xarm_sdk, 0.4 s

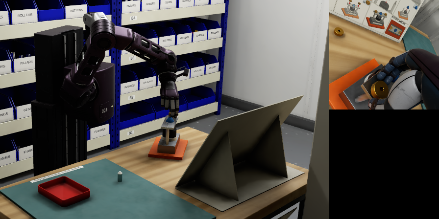R 462 -130 124, 0 0 -100, 56 -83 0, 30, tips 13 18 104, 20 60 105, 6 60 105, -8 34 55, -18 33 50. Base. Camera 1176 -1876 759, -37 87 -31, 91 40 4
arm.set_servo_cartesian([461.9, -129.5, 124.2, -179.9, -0.1, 33.9])
arm.set_gripper_position(317)
arm.move_thumb(12.8, 17.8, 104.3)
arm.move_index(20.1, 60.4, 104.9)
arm.move_middle(5.6, 60.4, 104.9)
arm.move_ring(-8.1, 34.1, 55.1)
arm.move_little(-17.9, 32.7, 49.8)
base.move(0.0, 0.0, 0.0)

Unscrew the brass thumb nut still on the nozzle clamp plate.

arm.set_servo_cartesian([462.1, -129.0, 125.1, -179.9, -0.2, 20.4])
arm.set_gripper_position(320)
arm.move_thumb(12.7, 17.9, 104.3)
arm.move_index(20.1, 60.3, 105.0)
arm.move_middle(5.3, 60.4, 104.9)
arm.move_ring(-8.1, 34.1, 55.2)
arm.move_little(-17.7, 32.7, 49.7)
